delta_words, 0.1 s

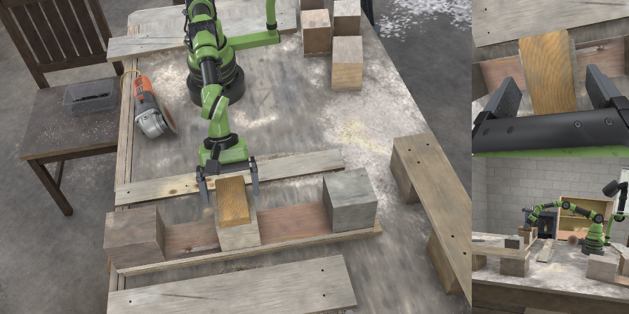R -107 758 595, 5 88 -47, -99 0 -11, 94. Camera 921, -9 74 67, 99 13 0

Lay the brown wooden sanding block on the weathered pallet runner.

R up 42 away 4
